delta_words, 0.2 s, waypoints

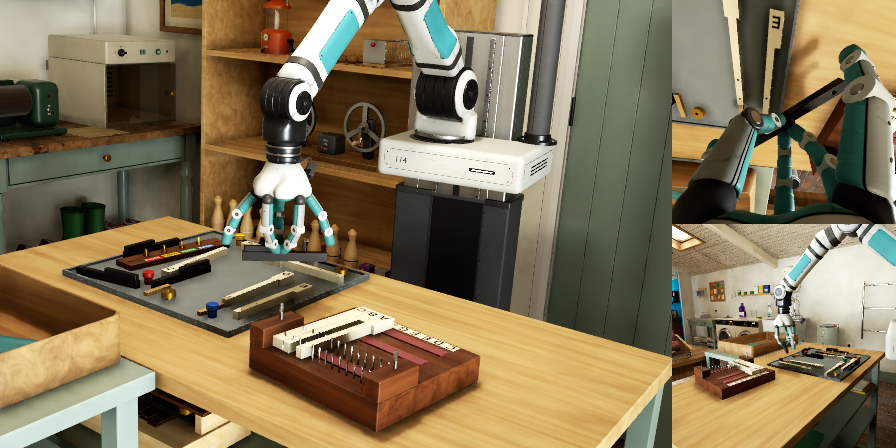R -76 420 1379, -1 100 0, 15 0 -99, 7, tips 0 -11 145, 92 -29 144, 6 10 145, -6 10 145, -91 -30 144. Base. Camera 1358, 1 26 96, 100 -5 0

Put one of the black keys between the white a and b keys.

R right 10 up 5 near 22 cw 16 open 3t500527480i498501501m488479483r513480484l501500501 B500500500
